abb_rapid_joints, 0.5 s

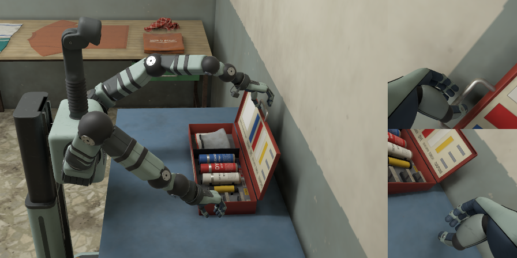R joints 166 29 -19 121 -14 -5 -48, 490 -310 154, 16 7 -99, 93 33 17, 19, tips 12 23 104, 18 55 105, 4 55 106, -11 55 102. L joints 127 6 53 48 47 -8 -38, 736 118 310, 35 0 -94, -94 0 -35, 26, tips 12 -20 104, 18 -58 105, 3 -59 106, -11 -59 102. Torso joints 660. Base. Camera 316 -1406 1132, 8 85 -52, 100 -8 3
T_ROB_R: MoveAbsJ [166.4,29.5,-18.9,120.6,-14.2,-4.6,-48.0], vmax, fine, tool0;
T_ROB_R: g_MoveTo 19.4;
T_ROB_R: Set_thumb [12.1,23.1,104.2];
T_ROB_R: Set_index [17.5,54.9,105.4];
T_ROB_R: Set_middle [3.7,55.4,105.6];
T_ROB_R: Set_ring [-10.8,55.3,102.4];
T_ROB_L: MoveAbsJ [126.9,6.3,53.1,47.8,46.8,-8.1,-38.4], vmax, fine, tool0;
T_ROB_L: g_MoveTo 26.0;
T_ROB_L: Set_thumb [12.3,-19.9,104.3];
T_ROB_L: Set_index [17.6,-58.5,104.9];
T_ROB_L: Set_middle [3.4,-58.5,105.6];
T_ROB_L: Set_ring [-10.7,-59.4,102.4];
Set_torso [659.8];
Set_base [0.0,0.0,0.0];

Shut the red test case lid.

T_ROB_R: Set_thumb [12.1,22.3,104.2];
T_ROB_R: Set_middle [3.7,55.3,105.5];
T_ROB_R: Set_ring [-10.8,55.3,102.5];
T_ROB_L: MoveAbsJ [125.5,6.6,52.9,47.8,45.8,-7.5,-38.1], vmax, fine, tool0;
T_ROB_L: g_MoveTo 26.4;
T_ROB_L: Set_thumb [12.1,-19.6,104.3];
T_ROB_L: Set_index [17.5,-58.9,104.9];
T_ROB_L: Set_middle [3.4,-59.2,105.4];
T_ROB_L: Set_ring [-10.8,-59.1,101.6];
Set_base [-0.2,0.0,0.0];
